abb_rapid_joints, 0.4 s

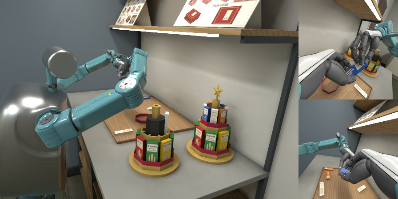R joints 129 12 -80 72 131 -50 7, 511 138 318, -27 52 -81, 49 80 35, 11, tips 15 33 124, 22 57 126, 4 60 125. L joints 117 57 -73 88 138 -68 25, 526 170 278, -41 -71 -57, -86 50 0, 25, tips 15 -27 125, 21 -66 126, 4 -66 125. Torso joints 160. Base. Camera 109 -1007 568, 42 85 -32, 90 -44 3
T_ROB_R: MoveAbsJ [128.7,12.0,-80.0,72.1,131.3,-49.7,7.1], vmax, fine, tool0;
T_ROB_R: g_MoveTo 10.9;
T_ROB_R: Set_thumb [15.2,32.9,124.0];
T_ROB_R: Set_index [21.7,57.2,125.5];
T_ROB_R: Set_middle [4.0,60.4,125.4];
T_ROB_L: MoveAbsJ [117.2,57.4,-73.4,88.4,138.0,-68.3,24.7], vmax, fine, tool0;
T_ROB_L: g_MoveTo 24.5;
T_ROB_L: Set_thumb [15.4,-26.6,124.6];
T_ROB_L: Set_index [21.0,-65.9,125.5];
T_ROB_L: Set_middle [3.7,-66.4,125.0];
Set_torso [160.0];
Set_base [0.0,0.0,0.0];

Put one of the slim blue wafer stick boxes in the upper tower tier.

T_ROB_R: MoveAbsJ [130.3,14.8,-79.5,73.2,131.7,-52.2,9.6], vmax, fine, tool0;
T_ROB_R: g_MoveTo 0.0;
T_ROB_R: Set_thumb [16.1,42.8,121.0];
T_ROB_R: Set_index [21.1,50.6,123.3];
T_ROB_R: Set_middle [4.2,56.7,124.2];
T_ROB_L: MoveAbsJ [117.7,56.3,-72.2,84.0,137.7,-71.6,20.7], vmax, fine, tool0;
T_ROB_L: g_MoveTo 31.8;
T_ROB_L: Set_thumb [15.2,-22.4,124.6];
T_ROB_L: Set_index [21.0,-70.0,125.6];
T_ROB_L: Set_middle [3.7,-71.4,125.2];
Set_base [0.0,-0.1,0.0];
